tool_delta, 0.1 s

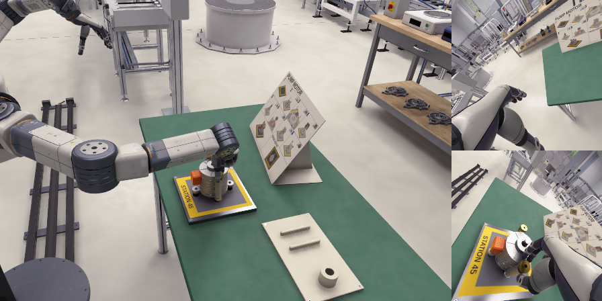R 9 718 929, 0 100 0, 9 -1 100, 32, tips 15 23 124, 23 70 126, 6 70 125, -10 40 66, -21 39 60. L -467 488 1368, 0 100 0, -71 0 -70, 96, tips 15 12 123, 21 -106 124, 4 -106 125, -13 -107 122, -28 -104 102. Camera 1714, 2 56 83, 100 -4 0

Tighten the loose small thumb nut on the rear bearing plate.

R499501500500500500492t500505500i500494500m500493500r500500500l500500500 L500499500500500500500
